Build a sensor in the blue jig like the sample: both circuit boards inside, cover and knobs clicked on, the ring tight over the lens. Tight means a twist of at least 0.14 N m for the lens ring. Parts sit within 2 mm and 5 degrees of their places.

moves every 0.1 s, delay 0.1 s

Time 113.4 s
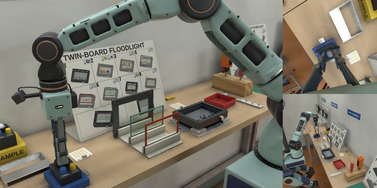C520 R443602407499600500464500593025e527507418

R501509501500555500500
R501509501500554500500
R501509501500554499500
R500509500500555499500
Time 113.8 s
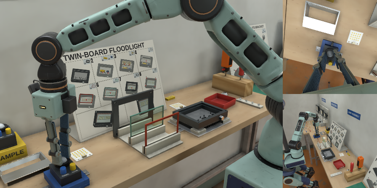C520 R443602407499600500543501590025e527507413

R500511500500547499500
R500515500500532500500
R500517500500531500500
R500517500500542499500
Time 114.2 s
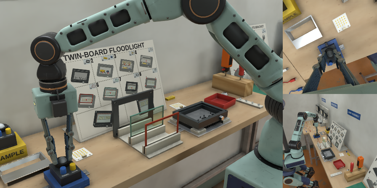C520 R443602408499600500589501545025e527507408

R500517500500552499500
R500517500500555499500
R500517500500555499500
R499517500500556499500
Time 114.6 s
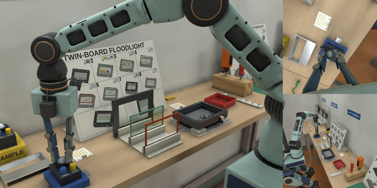C520 R443602408499600500594500466026e527507402

R499517500500556500500
R499517500500556500500
R500517499500550499500
R500517499500538499500
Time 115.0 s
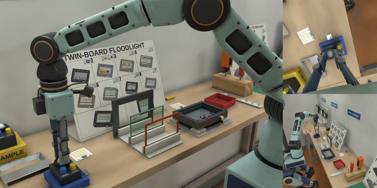C520 R443602408499600500549500413026e527508399

R500517499500529500500
R500517499500527500500
R500517499500524499500e496510482
R499517499500515499500e496510481
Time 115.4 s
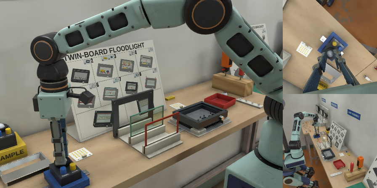C520 R443602408499600500503500400026e527509395

hold
hold
R500516499500502499500
R500510499
